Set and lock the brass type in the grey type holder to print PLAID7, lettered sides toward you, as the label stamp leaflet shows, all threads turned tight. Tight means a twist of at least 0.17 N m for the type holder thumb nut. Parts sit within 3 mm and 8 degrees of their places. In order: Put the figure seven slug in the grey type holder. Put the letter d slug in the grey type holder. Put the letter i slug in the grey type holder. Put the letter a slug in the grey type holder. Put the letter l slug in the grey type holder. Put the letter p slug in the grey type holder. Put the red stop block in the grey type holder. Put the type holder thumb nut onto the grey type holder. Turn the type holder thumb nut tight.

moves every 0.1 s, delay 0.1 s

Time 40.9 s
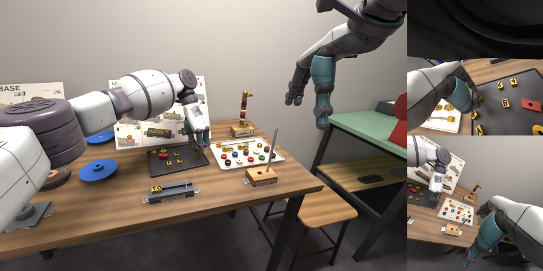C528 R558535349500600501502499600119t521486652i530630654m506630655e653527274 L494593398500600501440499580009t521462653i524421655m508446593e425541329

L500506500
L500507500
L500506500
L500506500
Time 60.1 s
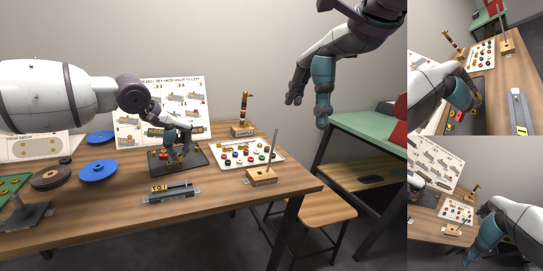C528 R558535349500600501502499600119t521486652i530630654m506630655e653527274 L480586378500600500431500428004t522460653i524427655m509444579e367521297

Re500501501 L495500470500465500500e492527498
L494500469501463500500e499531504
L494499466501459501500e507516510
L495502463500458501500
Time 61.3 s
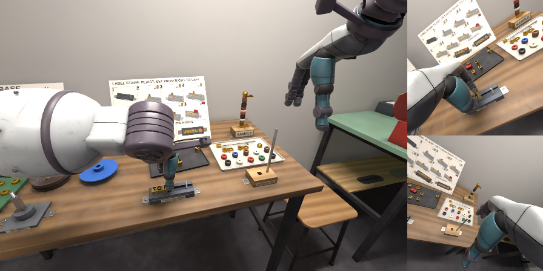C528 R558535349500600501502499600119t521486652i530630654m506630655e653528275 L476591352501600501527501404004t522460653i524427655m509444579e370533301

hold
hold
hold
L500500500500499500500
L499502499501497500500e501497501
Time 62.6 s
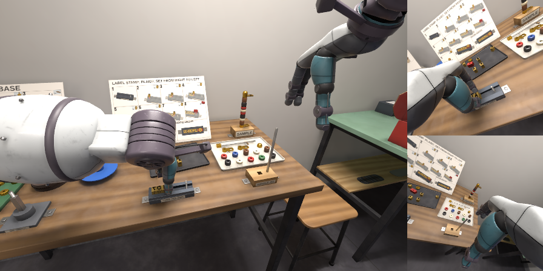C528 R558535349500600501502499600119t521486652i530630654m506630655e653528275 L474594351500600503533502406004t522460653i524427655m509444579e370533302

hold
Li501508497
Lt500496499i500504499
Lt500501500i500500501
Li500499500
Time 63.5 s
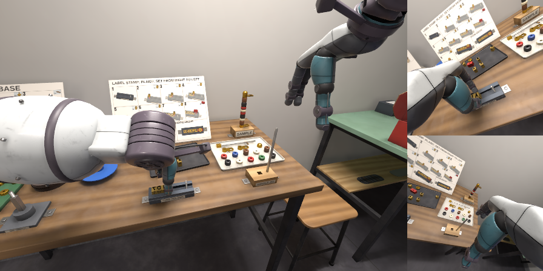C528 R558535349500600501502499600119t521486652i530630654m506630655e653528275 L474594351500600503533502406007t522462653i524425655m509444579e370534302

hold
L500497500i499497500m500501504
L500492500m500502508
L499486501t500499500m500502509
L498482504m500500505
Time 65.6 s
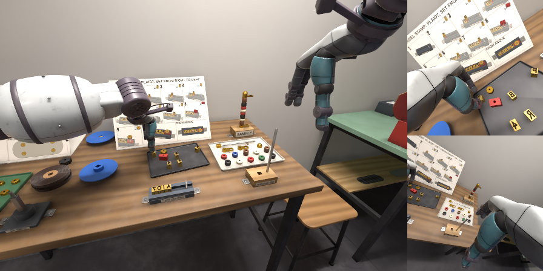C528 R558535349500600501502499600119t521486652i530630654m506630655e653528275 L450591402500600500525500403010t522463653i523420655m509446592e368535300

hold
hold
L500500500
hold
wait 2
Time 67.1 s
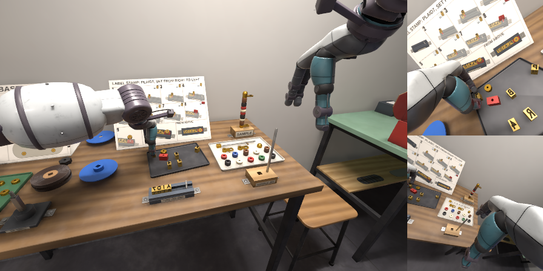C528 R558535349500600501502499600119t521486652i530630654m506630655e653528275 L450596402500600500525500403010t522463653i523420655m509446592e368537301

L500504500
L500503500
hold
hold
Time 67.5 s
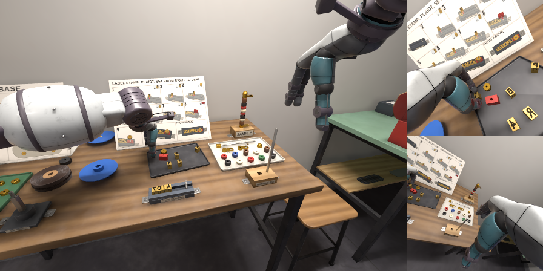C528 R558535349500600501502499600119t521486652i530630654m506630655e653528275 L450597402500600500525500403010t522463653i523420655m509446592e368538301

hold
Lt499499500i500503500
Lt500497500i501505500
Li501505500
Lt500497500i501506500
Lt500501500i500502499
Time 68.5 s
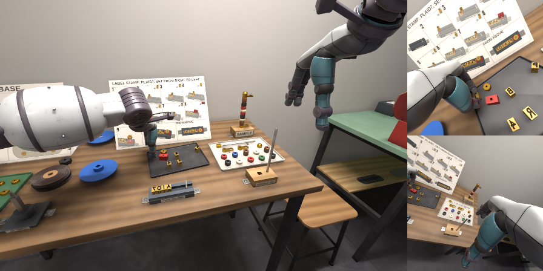C528 R558535349500600501502499600119t521486652i530630654m506630655e653528275 L450597402500600500525500403005t521461653i524426654m509446591e368538301

L500490500500501500500m500500496
L501481498500504500500i501508498m500500496e499488498
L503473494500510500500m500500496
L506471489500518500500
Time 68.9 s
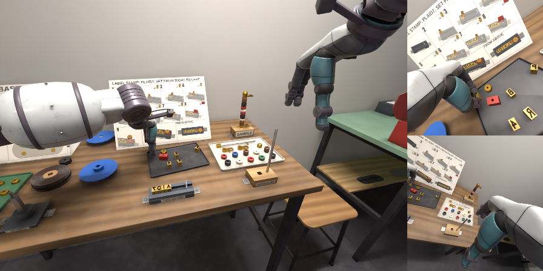C528 R558535349500600501502499600119t521486652i530630654m506630655e653528274 L450594402500600500523500403004t522460653i524426655m509446586e368536300

L510478483499530500500t501491498m500500496
L513488478499539500500
L514495476499543499500m500500496e483498482
L514499475499544499500e486498485
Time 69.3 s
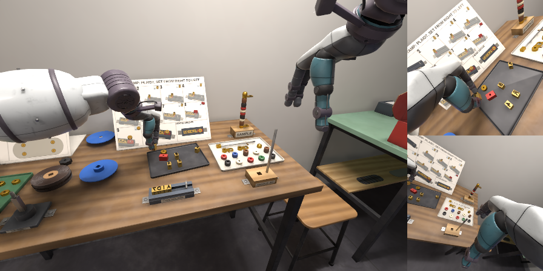C528 R558535349500600501502499600119t521486652i530630654m506630655e653528275 L454585395499600500485500401004t522460653i524426655m509445581e362535295

L515499476499545499500t501492498m500499498e491505491
L515501475499545498500e496512497
L515500476499545498500e501512502
L515501475498546499500e507514509
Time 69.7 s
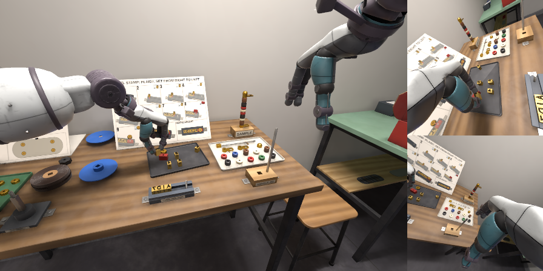C528 R558535349500600501502499600119t521486652i530630654m506630655e653528275 L460584385499600501429499429004t522460653i524426655m509445579e358535291

L516500474498547499500e513514515
L517501473498550499500e519514520
L517500472498552499500e525512525
L518501471498554500500e531510529
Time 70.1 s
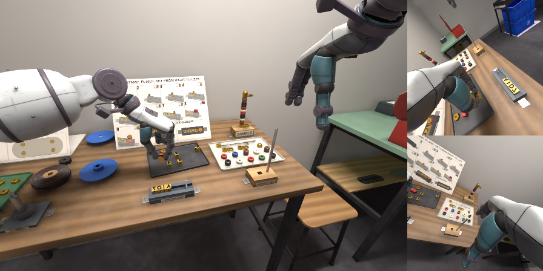C528 R558535349500600501502499600119t521486652i530630654m506630655e653528275 L467584374499600501401500488004t522460653i524426655m509445578e363540295

L519501471498554500500e535508531
L519499471498554501500e540503532
L518500471498552501500e539496529
L516500474498547501500e535493524
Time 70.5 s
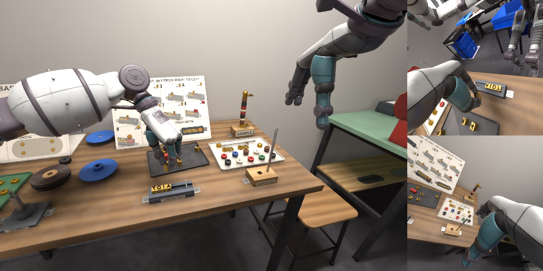C528 R558535349500600501502499600119t521486652i530630654m506630655e653528275 L474584362501600502420500560004t522460653i524426655m509445578e375543306

L514504477498540501500e532498521
L510509484499529501500e524503515
L506514491499518501500
L502514496499508502500
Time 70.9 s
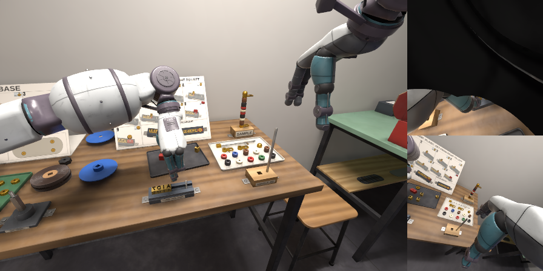C528 R558535349500600501502499600119t521486652i530630654m506630655e653528275 L480585353502600501464500593004t522460653i524426655m509445578e387542314

L501512498499503501500
L500508499
hold
L500501500
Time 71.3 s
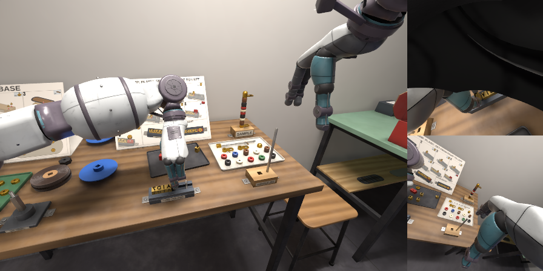C528 R558535349500600501502499600119t521486652i530630654m506630655e653528275 L480590352501600500472500596004t522460653i524426655m509445578e389545315

hold
hold
L500500500
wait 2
Le500495500
Le500485500
L500500500e500476500
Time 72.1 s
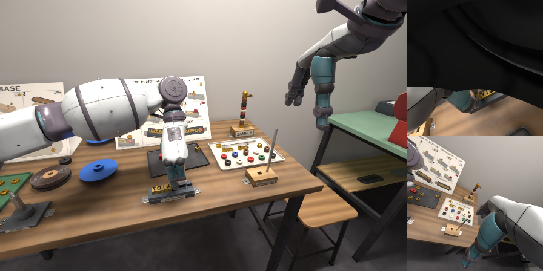C528 R558535349500600501502499600119t521486652i530630654m506630655e653528275 L480591352500600500471500596004t522460653i524426655m509445578e389545316

Le500471499
Le500470498
Le501472498
Le502473498
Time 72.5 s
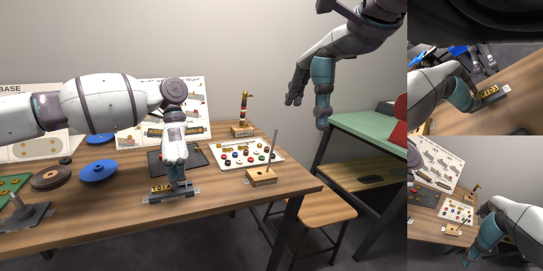C528 R558535349500600501502499600119t521486652i530630654m506630655e653528275 L480591352500600500472500596004t522460653i524426655m509445578e389534315

Le504470498
Re500500500 Le504474498
hold
hold
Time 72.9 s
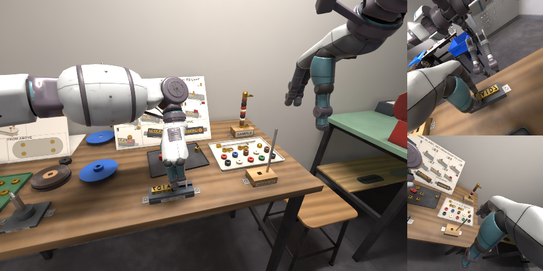C528 R558535349500600501502499600119t521486652i530630654m506630655e653528275 L480591352500600500471500596004t522460653i524426655m509445578e390523314

hold
L500500500
hold
hold
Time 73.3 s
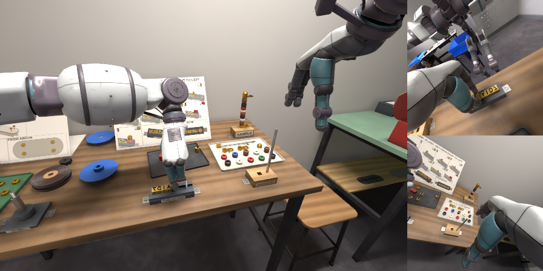C528 R558535349500600501502499600119t521486652i530630654m506630655e653528275 L480592352500600500471500596004t522460653i524426655m509445578e390523314

L499500500501499501500
L499502499502498501500
L499503499502498501500
L499504499
L498504500
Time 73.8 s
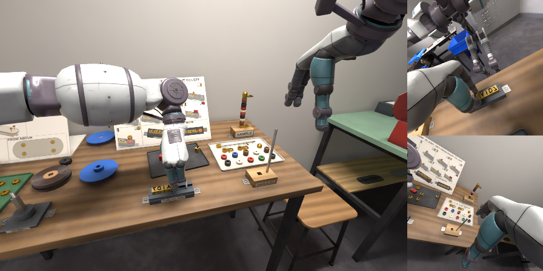C528 R558535349500600501502499600119t521486652i530630654m506630655e653528275 L480592352499600502470498595004t522460653i524426655m509445578e390522314

L498505500
L499504500
L499503500
hold
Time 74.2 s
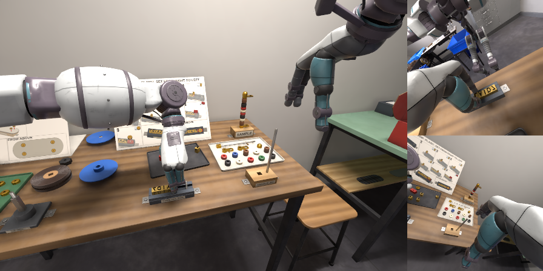C528 R558535349500600501502499600119t521486652i530630654m506630655e653528275 L479594352499600502469498595004t522460653i524426655m509445578e389523314

hold
L500501500t501494498i501506498
Lt500498499i500502499
Lt500501500i500499500
hold
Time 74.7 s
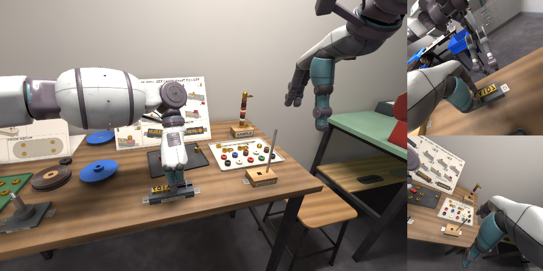C528 R558535349500600501502499600119t521486652i530630654m506630655e653528275 L479594352499600502469498595005t521461653i524426655m509445578e389524314

Li500499500
Lt500501500i499498500
Lt500502500i499496500
Lt500502500
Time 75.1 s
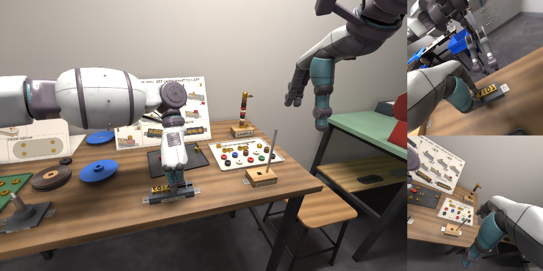C528 R558535349500600501502499600119t521486652i530630654m506630655e653528275 L479594352499600502469498595007t521462653i524426655m509445578e389524314

L500499500i499496501
Re500501500 L500495500t500499500e500494499
L500490500i500497500m500500502
L501484502500498500500i500499500m500501506
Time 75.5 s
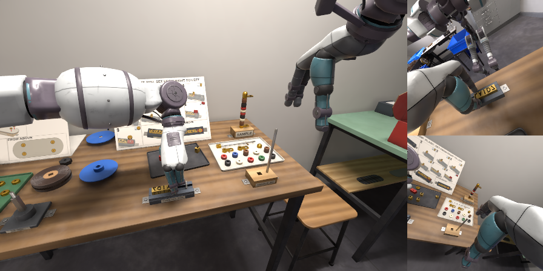C528 R558535349500600501502499600119t521486652i530630654m506630655e653528275 L479594352499600502469498595011t521464653i523421655m509445578e389523314

L501482505500494500500m500501505
L503485514500485500500m500501509e498493497
Re501498498 L505491523500474500500m500500505e497494497
L508497533500463500500t500501500m499499505e494498496
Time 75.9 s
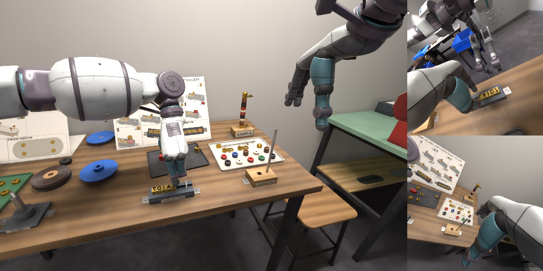C528 R558535349500600501502499600119t521486652i530630654m506630655e653528275 L480587355499600502460498592010t521463653i523420655m509446585e389519313

L510499540500455499500m499500503e492498495
L511502543500450499500m500500503e490497493
L511501546501448499500m500500503e490493492
L511502547502447499500e491488491
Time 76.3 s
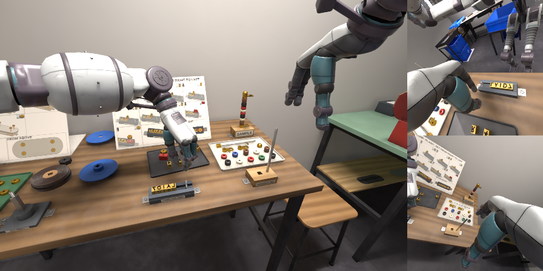C528 R558535349500600501502499600119t521486652i530630654m506630655e653527274 L484586370498600500415498553010t521464653i523420655m508446591e387518311

L512502546502447498500e496481492
L511504544502448498500e504472494
L511505542503451499500e515462496
L511506539503454500500e527454498
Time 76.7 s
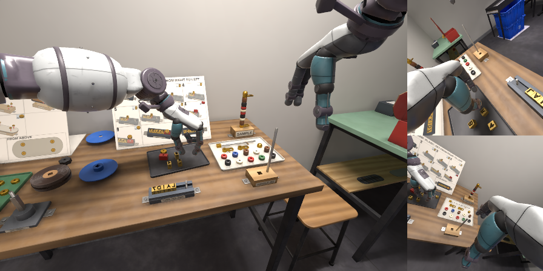C528 R558535349500600501502499600119t521486652i530630654m506630655e653527274 L488587389499600498402498482011t521464653i523420655m508446593e387510309

L510506536503458500500e542448500
L508505534503462500500e554445500
L506505529503466500500e555455501
L505503523503473500500e546468501
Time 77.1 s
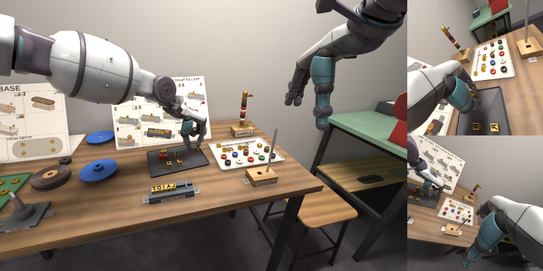C528 R558535349500600501502499600119t521486652i530630654m506630655e653527274 L492589404500600498429499429011t521464653i523420655m508445593e403492310

L503503514502483501500e530482501
L501502508502492501500e516492501
L500503503e505499501
L500503500e498503501
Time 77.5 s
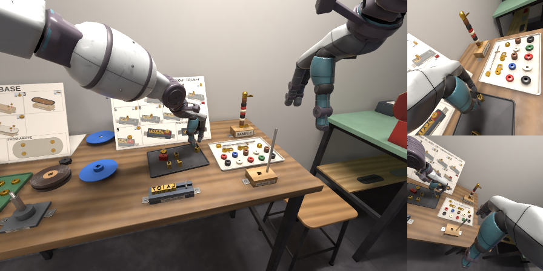C528 R558535349500600501502499600119t521486652i530630654m506630655e653527274 L494590411501600500451500413011t521464653i523420655m508445593e415484311

Le495505501
L500501500
Le494506501
hold
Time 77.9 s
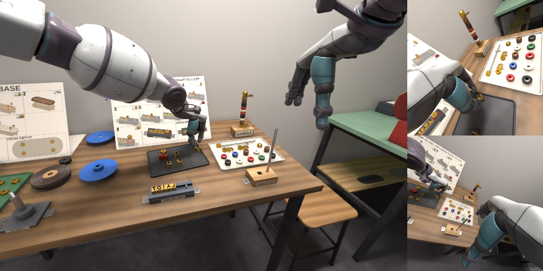C528 R558535349500600501502499600119t521486652i530630654m506630655e653527274 L494591411500600501451500413011t521464653i523420655m508445593e413486311

hold
hold
hold
L500501500e496504501
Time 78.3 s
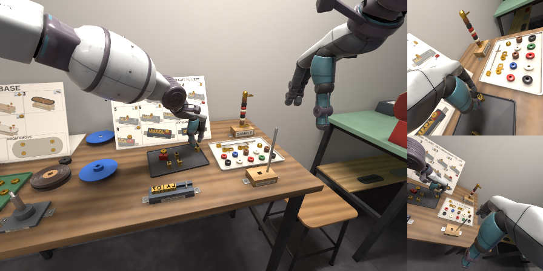C528 R558535349500600501502499600119t521486652i530630654m506630655e653527274 L494591411500600501451501413011t521464653i523420655m508445593e412487311

L500503500e493508502
L500505501500501499500e493510503
L500506501e495509503
L500506501e496507502
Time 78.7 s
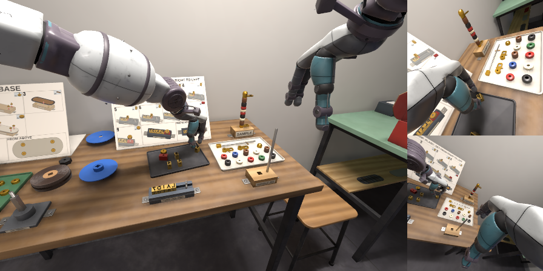C528 R558535349500600501502499600119t521486652i530630654m506630655e653527274 L494592411501600501450501413011t521464653i523420655m508445593e410490312

L501506500e497508503
L500506500e497508503
L500506500e497508503
L500506500e496509503
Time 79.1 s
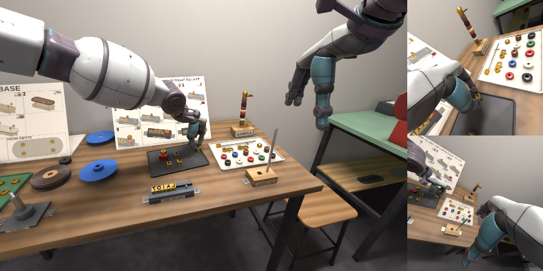C528 R558535349500600501502499600119t521486652i530630654m506630655e653527274 L494595411501600501450501413011t521464653i523420655m508445593e409493313

L500505499e494509502
L500503500e495507501
Le496504500
hold
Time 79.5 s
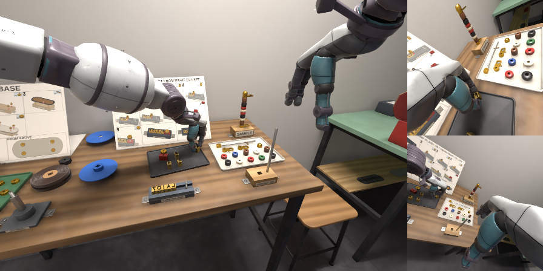C528 R558535349500600501502499600119t521486652i530630654m506630655e653527274 L494596411501600501450501413011t521464653i523420655m508445593e407496314

hold
hold
Lt500498500i500504499
Lt501495500i501507500
hold
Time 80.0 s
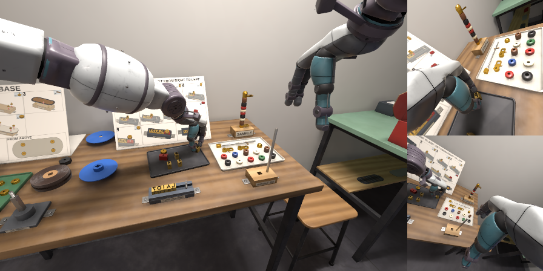C528 R558535349500600501502499600119t521486652i530630654m506630655e653527274 L494597411501600501450501413009t521463653i523422655m508445593e406496314

Lt500496500i500505500
Lt500499500i500503499
Lt501495499i501506498m500500498
Lt501491498i502509497m500501496
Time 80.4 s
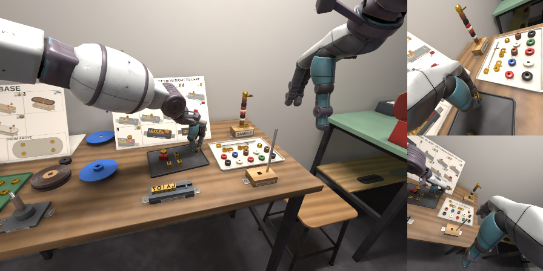C528 R558535349500600501502499600119t521486652i530630654m506630655e653527274 L494596411501600501450501413005t521461654i524426655m508445593e406496314

Lt501490497
L500499499t501489497i501510497m500500496
L500491499m500500496e493504499
L499482497500499500500m500500496e487505497
